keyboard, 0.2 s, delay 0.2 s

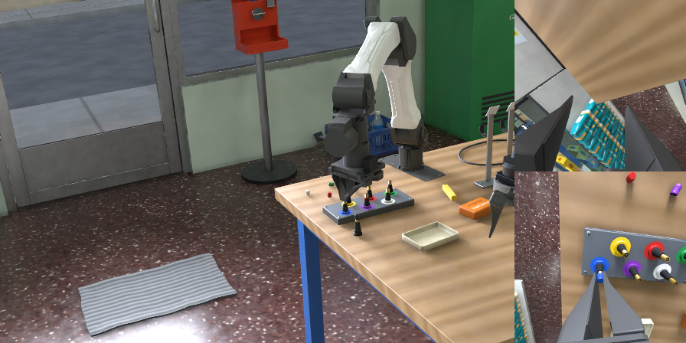R 140 641 1417, 3 100 3, 75 -4 66, 9. L 384 576 1027, -44 89 -13, 81 34 -48, 75. Camera 700, -3 37 93, 100 9 0

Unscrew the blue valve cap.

R> s1 q17 x3
